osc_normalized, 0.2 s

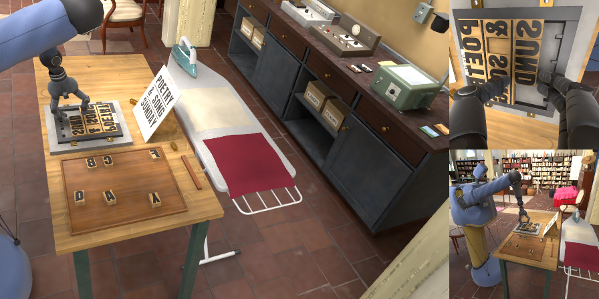R 561 163 930, 22 -1 -98, -98 -3 -22, 54, tips 0 -39 177, 15 38 178, -15 38 178. Base. Camera 506 -1172 1917, 40 65 -64, 91 -38 18

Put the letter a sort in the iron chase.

[0.002, -0.009, 0.039, 0.003, 0.000, 0.014, 0.29, 0.000, 0.000, 0.000, 0.000, 0.000, 0.000, 0.000, 0.000, 0.000, 0.000, 0.000, 0.000]
